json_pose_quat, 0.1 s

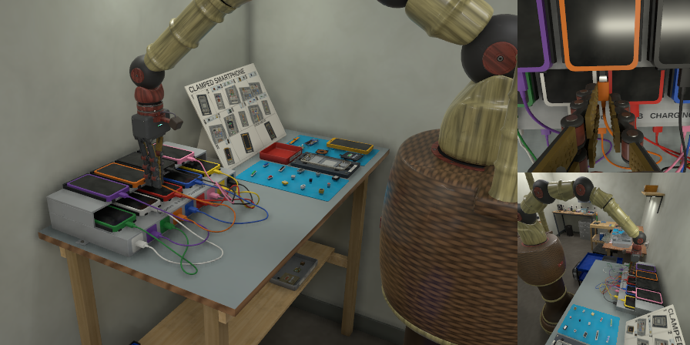R 784 83 115, 0 0 -100, 1 -100 0, 11. Base. Camera -38 994 662, 45 -80 -40, -87 -50 1
{"arm": {"position": [0.784, 0.083, 0.115], "rotation": [0.002, 1.000, 0.006, 0.001], "gripper": 0.011}, "base": [0.000, 0.000, 0.000]}

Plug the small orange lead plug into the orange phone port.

{"arm": {"position": [0.787, 0.084, 0.114], "rotation": [0.003, 1.000, 0.010, 0.001], "gripper": 0.000}}
